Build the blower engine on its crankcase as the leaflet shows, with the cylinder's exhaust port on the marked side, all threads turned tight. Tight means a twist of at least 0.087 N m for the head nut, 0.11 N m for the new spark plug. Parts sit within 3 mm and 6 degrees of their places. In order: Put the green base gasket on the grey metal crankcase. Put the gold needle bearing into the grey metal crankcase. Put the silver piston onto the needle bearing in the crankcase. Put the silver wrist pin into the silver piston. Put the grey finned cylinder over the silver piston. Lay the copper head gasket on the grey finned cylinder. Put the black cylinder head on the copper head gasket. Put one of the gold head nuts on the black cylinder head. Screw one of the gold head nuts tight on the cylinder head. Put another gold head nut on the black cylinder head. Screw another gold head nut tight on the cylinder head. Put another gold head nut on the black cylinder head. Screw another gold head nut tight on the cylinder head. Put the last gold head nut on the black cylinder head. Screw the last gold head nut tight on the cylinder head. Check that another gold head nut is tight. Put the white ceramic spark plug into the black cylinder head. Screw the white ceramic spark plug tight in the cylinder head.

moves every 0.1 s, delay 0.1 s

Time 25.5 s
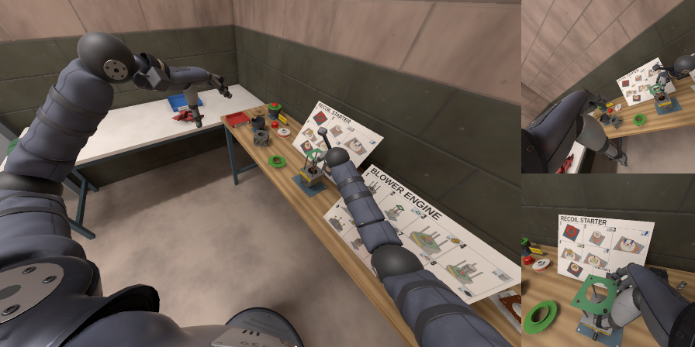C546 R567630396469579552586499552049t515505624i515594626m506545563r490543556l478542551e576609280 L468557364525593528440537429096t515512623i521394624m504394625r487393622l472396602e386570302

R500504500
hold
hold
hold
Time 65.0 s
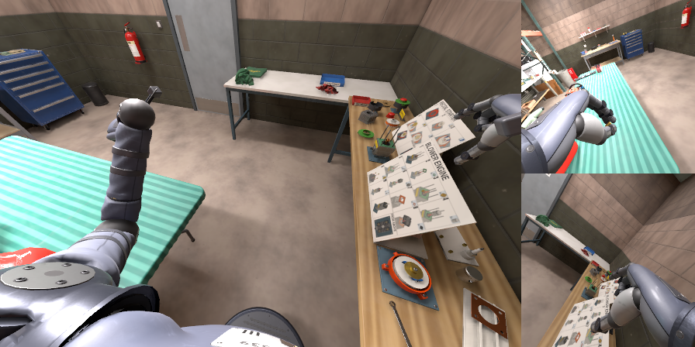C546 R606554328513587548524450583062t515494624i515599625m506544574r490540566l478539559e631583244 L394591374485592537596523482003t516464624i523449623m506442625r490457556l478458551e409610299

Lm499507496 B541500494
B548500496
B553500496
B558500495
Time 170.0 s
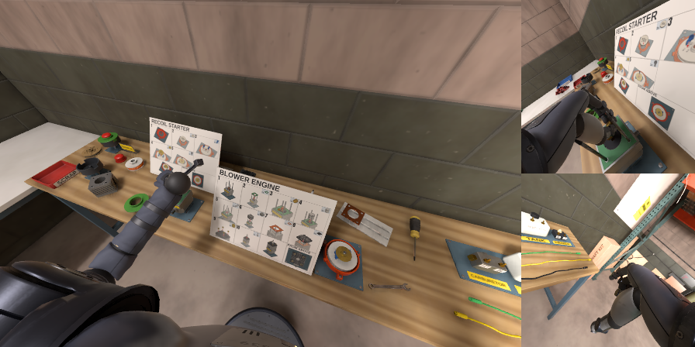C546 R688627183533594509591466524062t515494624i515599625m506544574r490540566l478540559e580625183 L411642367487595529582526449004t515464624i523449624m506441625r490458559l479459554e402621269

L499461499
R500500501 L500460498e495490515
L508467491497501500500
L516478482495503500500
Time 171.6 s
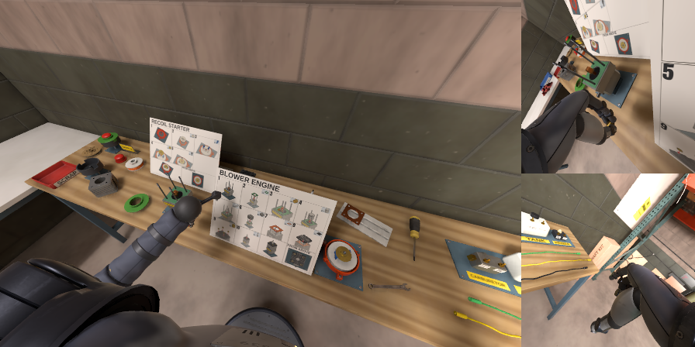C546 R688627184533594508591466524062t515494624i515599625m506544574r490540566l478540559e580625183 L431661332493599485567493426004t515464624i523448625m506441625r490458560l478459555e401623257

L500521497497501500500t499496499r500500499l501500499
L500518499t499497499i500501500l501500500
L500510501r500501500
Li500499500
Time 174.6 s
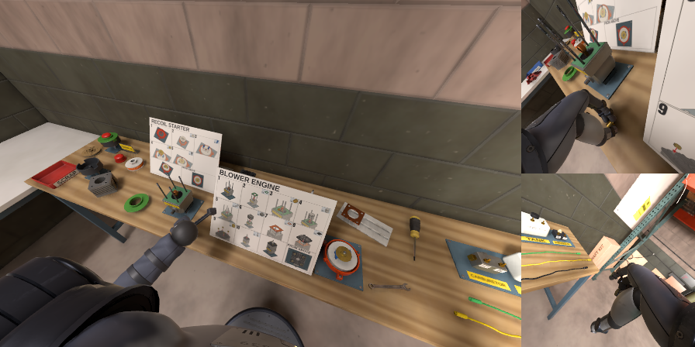C546 R688627184533594508591466524062t515494624i515599625m506544574r490540566l478540559e580625183 L431674330505600504571499430010t515468625i523445625m507439625r490459560l479459554e401623242

Lm500497500l500502503
Li500493501l500501504
Lr500500502l500501503
Lr500500502
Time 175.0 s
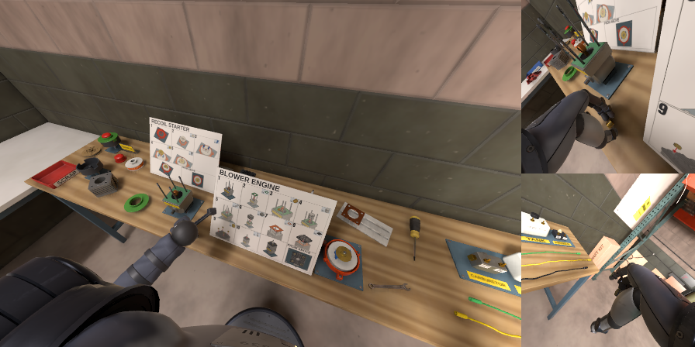C546 R688627184533594508591466524062t515494624i515599625m506544574r490540566l478540559e580625183 L431674330505600504571499430020t515471625i523436626m507435625r490459562l478461558e402623242

Lr500500502
Lr500500502
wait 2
L500500500504501498500r500501501
L500499500509501496500
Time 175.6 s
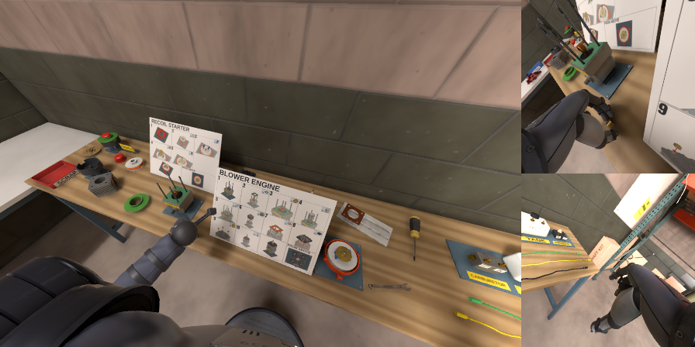C546 R688627184533594508591466524062t515494624i515599625m506544574r490540566l478540559e580625183 L431674330505600505571500430021t515472625i523435626m507435625r490459565l478461559e401623242

L499499499510502495500
L499499499509502496500
L500501500506501498500
L501503502503500499500
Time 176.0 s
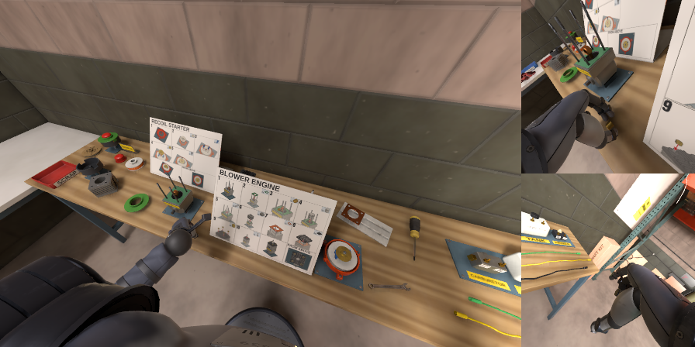C546 R688627184533594509591466524062t515494624i515599625m506544574r490540566l478540559e580625183 L431674330511598518569505428021t515472625i523435626m507435625r490460566l478461559e400621235

hold
hold
L500501500
Lt500499500
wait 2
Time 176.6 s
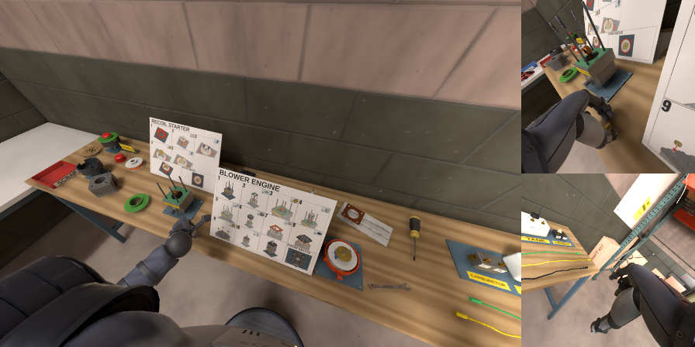C546 R688627184533594509591466524062t515494624i515599625m506544574r490540566l478540559e580625183 L431675331512597519570506428021t515471625i523435626m507435625r490460566l478461559e400621234

Lt500495500i500506500m500505500
hold
Lt500494500i500506500m500505500
Lt500495500i500507500m500505500
Lt500495500i500506500m500505500
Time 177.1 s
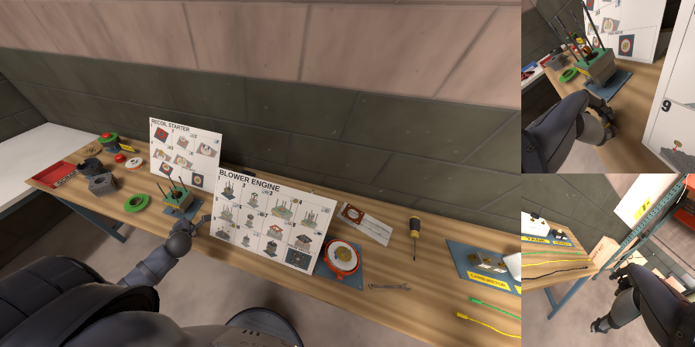C546 R688627184533594509591466524062t515494624i515599625m506544574r490540566l478540559e580625183 L431675331512597519570506428011t515466625i523441626m507440625r490460566l478461559e400621234

Lt500499500i500507500m499500500
Lt500496499i500502499m499502499
Lt500493497i500502498m499503498r500500498l501500498
L500502500r500500497
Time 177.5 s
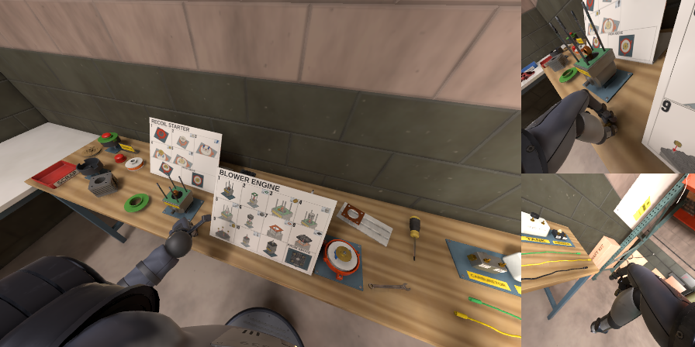C546 R688627184533594509591466524062t515494624i515599625m506544574r490540566l478540559e580625183 L431675331512597520569506428005t515465625i523448626m506441625r490460566l478461559e400621234

Lt500493498i500502498m500506499l501500497
Lr500500497
Lt499494499r500500497l500500498
Ll500499498
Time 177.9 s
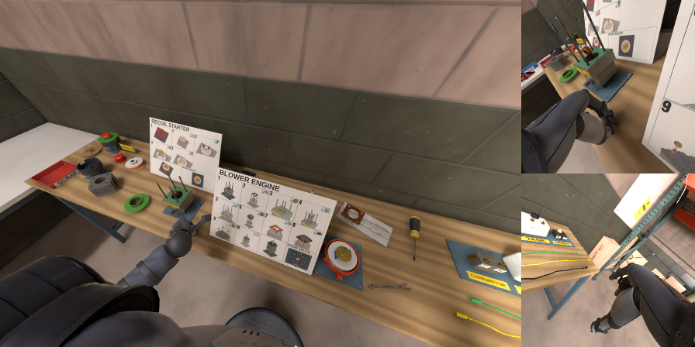C546 R688627184533594509591466524062t515494624i515599625m506544574r490540566l478540559e580625183 L431675331512597520570506428003t516464624i523450624m506441626r490460562l479461556e400621235

hold
Lr500499498l500499499
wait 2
L500499500
L500495499
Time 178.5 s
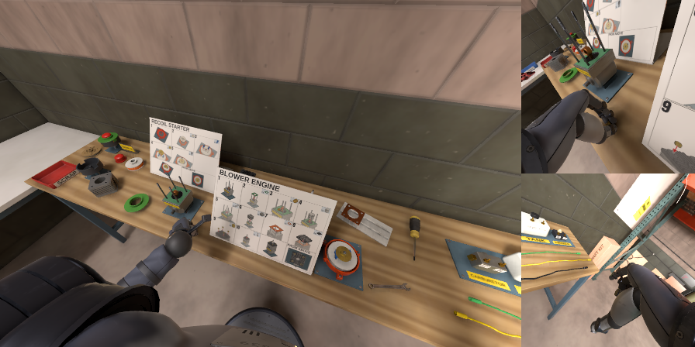C546 R688627184533594509591466524062t515494624i515599625m506544574r490540566l478540559e580625183 L431675331512597520570506428003t516464625i523450624m506441626r490459559l479460554e400621235

L500493500
L500492500
hold
hold
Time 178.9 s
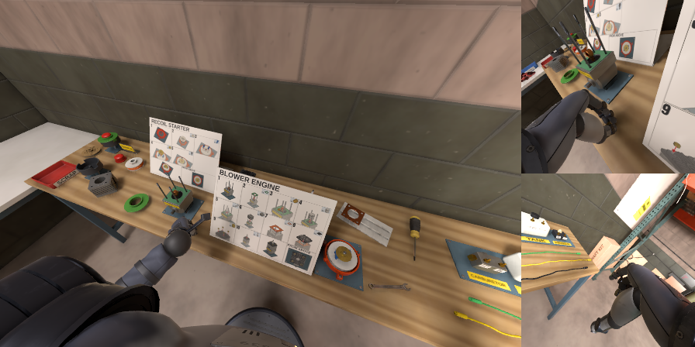C546 R688627184533594508591466524062t515494624i515599625m506544574r490540566l478540559e580625183 L431672330512597519570506428002t516463625i523450624m506441626r490459559l479460554e400620234

hold
L500489501t498495498m500505497r499499500e495496504
L500477503500499501500t498496499i500499501e494496506
L500467508501498503500m500505498e498501512
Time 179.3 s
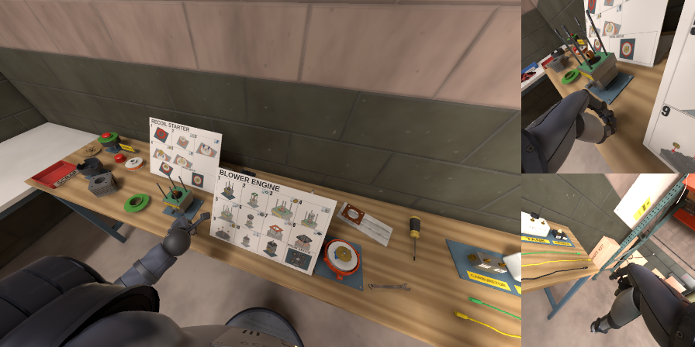C546 R688627184533594508591466524062t515494624i515599625m506544574r490540566l478540559e580625183 L431670330512597519570506428002t516463625i523450624m506441626r490459559l479460554e399620235

L500460513502496504500r500500501e502506519
L499452518502494506500e506509529
L499448522503493507500m500504498l501500501e509510539
L498446525503492506500e510508546
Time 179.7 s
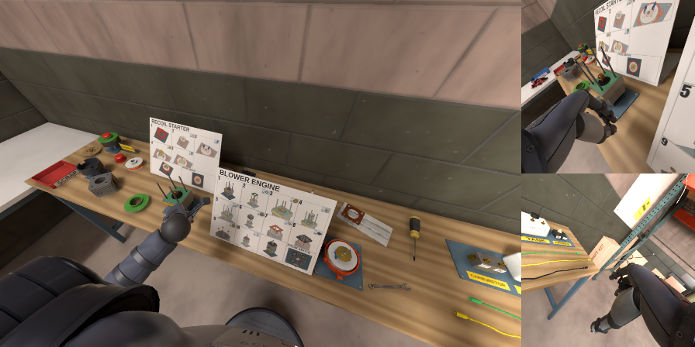C546 R688627184533594509591466524062t515494624i515599625m506544574r490540566l478540559e580625183 L431652336505597522573512433003t515464625i523449625m506442626r490459560l478460554e399622243

L495447526502492504500e510503550
L488451528501493503500e507497550
L481457531500493503500t499496499r500500501e504492547
L472466535500493504500e499488540
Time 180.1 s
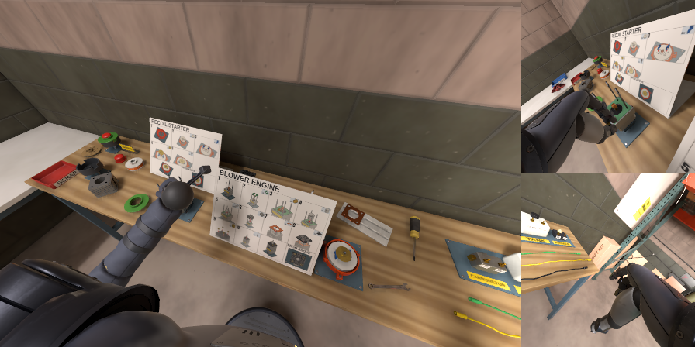C546 R688627184533594508591466524062t515494624i515599625m506544574r490540566l478540559e580625183 L427629347495597526579519442003t515464625i523449625m507441626r490459561l479460555e403623264

L465477536500494504500e495486530
L467492530500495503500e494489517
L474506522501496502500e496495506
L485524511501498502500e499503492
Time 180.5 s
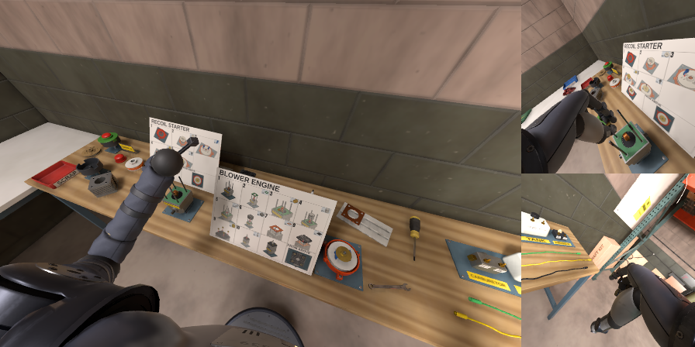C546 R688627184533594508591466524062t515494624i515599625m506544574r490540566l478540559e580625183 L414619362488596524583523450003t515464625i523449625m507441626r490459561l479460555e402618278

L495538502e501508483
L500540498e502508481
L501534498
L500525499
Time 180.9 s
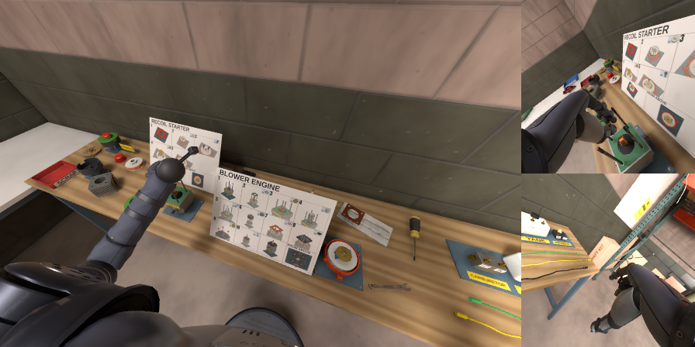C546 R688627184533594509591466524062t515494624i515599625m506544574r490540566l478540559e580625183 L410632365486596524584525451003t515464625i523449625m507441626r490459561l479460555e402620273

L500518500
L500515500
L499512499
L499507500
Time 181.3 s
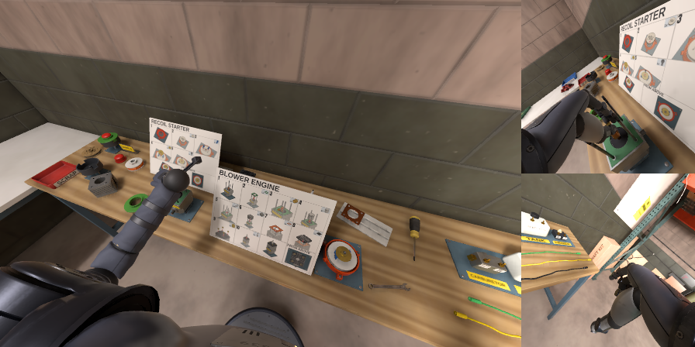C546 R687627184533594508591466524062t515494624i515599625m506544574r490540566l478540559e580625183 L410642364485596524584525451003t515464625i523449625m507441626r490459561l479460555e403622269

L499503500
L499502500
L499503500
L499504500
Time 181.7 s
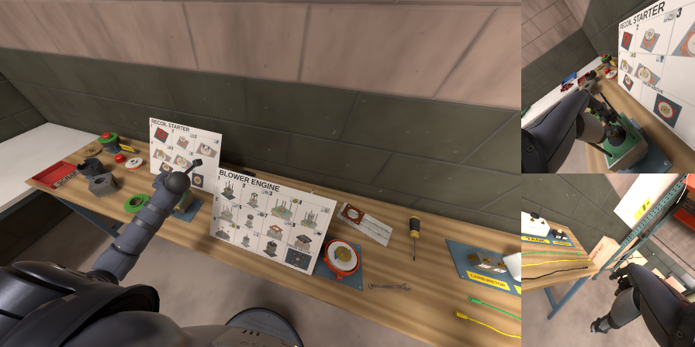C546 R687627184533594509591466524062t515494624i515599625m506544574r490540566l478540559e580625183 L410644365485596525584525451003t515464625i523449625m507441626r490459561l479460555e403622269

L499504500
hold
hold
hold
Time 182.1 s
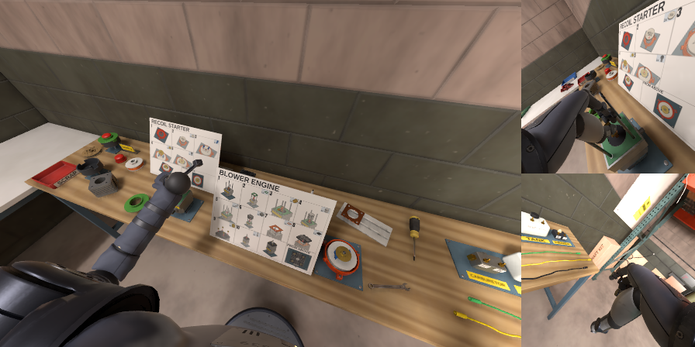C546 R687627184533594509591466524062t515494624i515599625m506544574r490540566l478540559e580625183 L410644365485596525584526452003t515463625i523449625m507441626r490459561l479460555e403622269

hold
hold
L499504500
hold
hold
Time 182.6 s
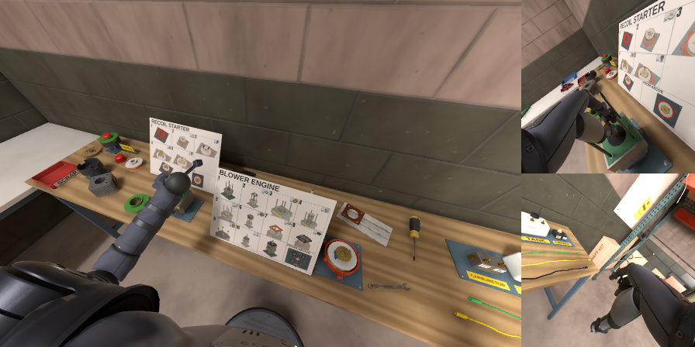C546 R687627184533594509591466524062t515494624i515599625m506544574r490540566l478540559e580625183 L410644365485596525584526452003t515463625i523449625m507440626r490459561l479460555e403622269

L499505500
hold
hold
L499505500
hold
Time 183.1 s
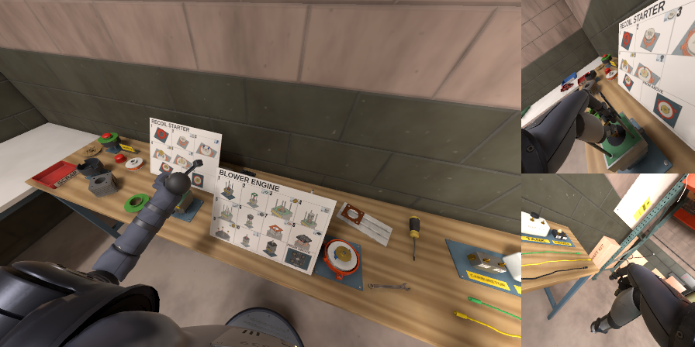C546 R687628184533594509591466524062t515494624i515599625m506544574r490540566l478540559e580625183 L410644365485596525584526452003t515463625i523449625m507440626r490459561l479460555e404623269

hold
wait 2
L499503500t500495498i500501499m499508497r500500499
L499501500t500494498r500499498l500500499
L499498500l500500498
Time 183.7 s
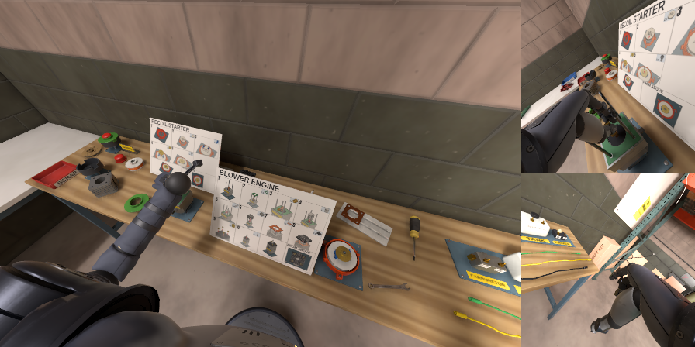C546 R687627184533594509591466524062t515494624i515599625m506544574r490540566l478540559e580625183 L410644365485596525584525452002t515463624i523450625m506440626r490459561l479460555e404623269

L500497500r500499498
L500497500m500508497r500499498l500499498
hold
hold
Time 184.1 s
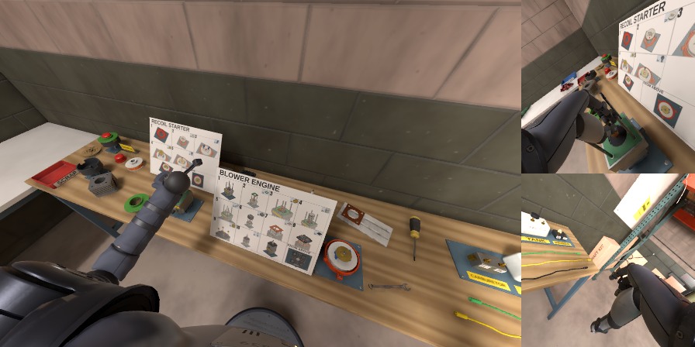C546 R688627184533594508591466524062t515494624i515599625m506544574r490540566l478540559e580625183 L410643364486596524584525451002t516463624i523450624m506441626r490458558l478459553e404622269

hold
hold
L501499503502500499500
L502497505505501499500
L503497504507502499500e496499495
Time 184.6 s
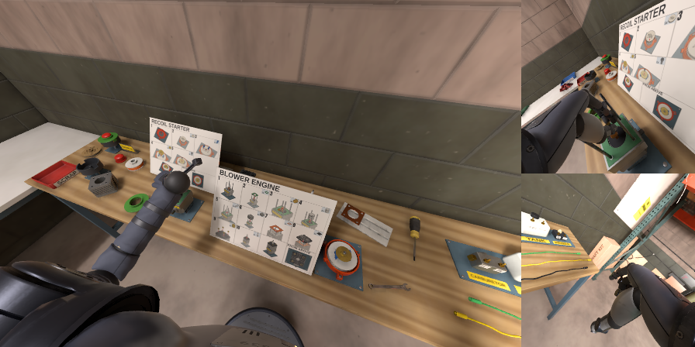C546 R688627184533594508591466524062t515494624i515599625m506544574r490540566l478540559e580625183 L410643365487595527584525452002t516463625i523450624m507442626r490458558l478459552e404622269

L503499503507503499500
L502501504505502499500
L501504506503501500500
L501508504
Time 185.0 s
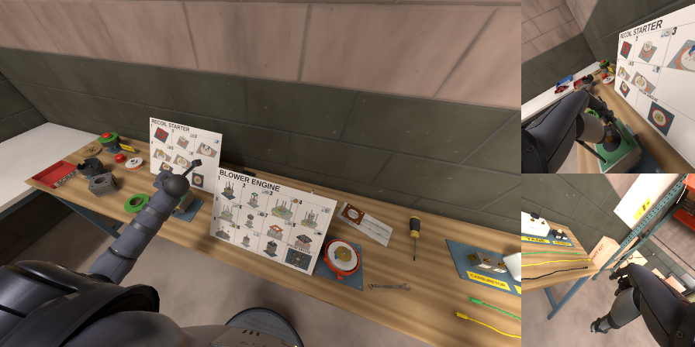C546 R688627184533594509591466524062t515494624i515599625m506544574r490540566l478540559e580625183 L411642368489593535583529452002t516463625i523450624m507442626r490458558l478459552e403622267

L501509502499500500500
L500509501497500500500t498493498
L500508501495501501500t498494499m500504498
L500506501495502501500t498495498i500499500r500500501l501501501
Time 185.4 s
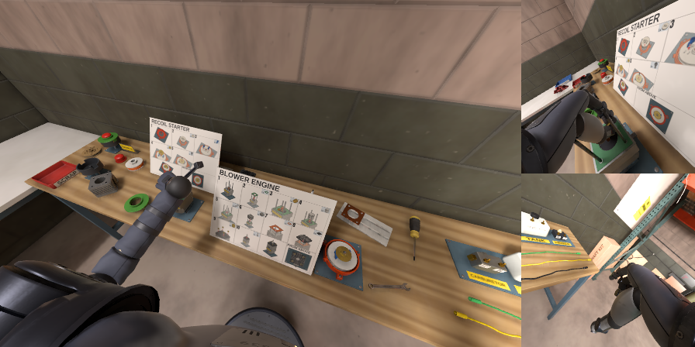C546 R688627184533594509591466524062t515494624i515599625m506544574r490540566l478540559e580625183 L411646368488594533582528451002t516464625i523450624m507443626r490458558l478459552e404623267

L500505502496502500500r500501502l501501502
Lt498494498
Lt498493498
Lt498492498i500501500
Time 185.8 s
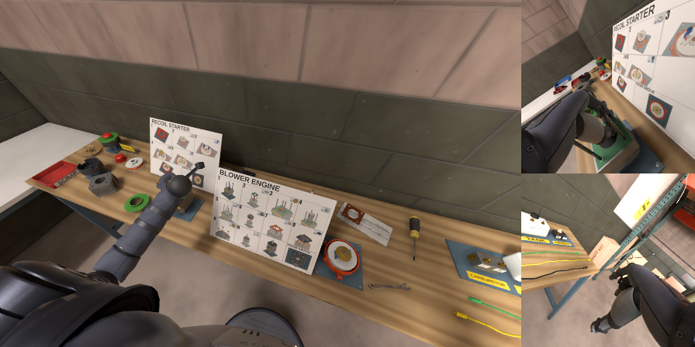C546 R688627184533594509591466524062t515494624i515599625m506544574r490540566l478540559e580625183 L411647368488595529581526448003t516465625i523449624m506443625r490459560l479460554e404623269

Lt499491498r500500499
R500499500 Lt499491497m500504498l500499499
Lr500499498
Ll500499499
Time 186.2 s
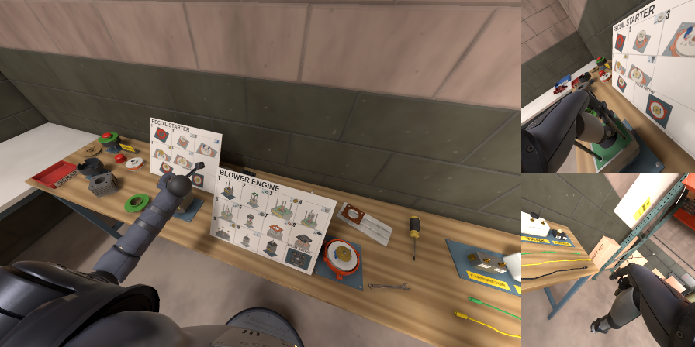C546 R688627184533594509591466524062t515494624i515599625m506544574r490540566l478540559e580625183 L411647368488595529581526448002t516464625i523450624m506443625r490459559l479459554e404623269

Lt498492498m500505498l500500499
hold
R500500502
L500501502499500500500
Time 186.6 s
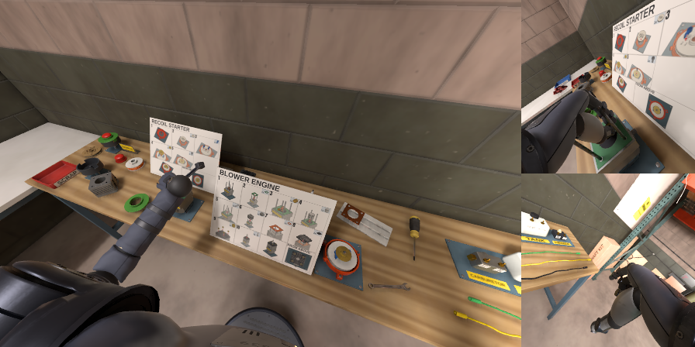C546 R688627184533594509591466524062t515494624i515599625m506544574r490540566l478540559e580625183 L411647368488595529581526448002t516464625i523450624m506443626r490458558l478459552e404623269

L500501502499499500500
L500501502500498500500
L500501501500498500500
L499501501500498500500
